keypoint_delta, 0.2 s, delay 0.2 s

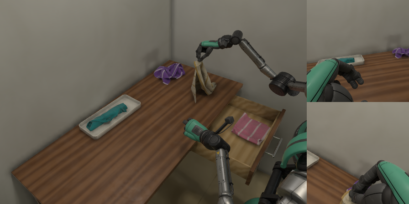R 229 642 1173, -37 93 5, -75 -34 57, 0, tips 13 42 124, 22 45 124, 6 51 125, -10 43 56, -22 42 51. L 156 761 767, 8 74 67, 78 36 -50, 30, tips 15 -24 125, 24 -69 125, 6 -69 125, -10 -40 66, -21 -39 60. Base. Camera 1708, -2 62 78, 100 4 0

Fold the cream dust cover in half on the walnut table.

R503443464475490502476486500t506529486i497491496m499486492r500500500l500500500 L497506501500474533488481514t500500500m500500500r500500500l500500500
